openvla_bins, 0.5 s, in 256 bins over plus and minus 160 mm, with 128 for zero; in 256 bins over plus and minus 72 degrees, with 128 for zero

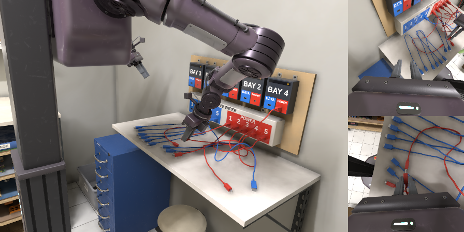R 48 85 1009, -40 73 56, 64 -22 74, 11. L -139 -203 1267, 57 80 17, -15 31 -94, 23. Base. Camera 453, 5 -95 -31

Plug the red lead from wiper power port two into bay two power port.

123 113 79 128 177 146 0 128 128 128 128 128 128 53 128 128 128
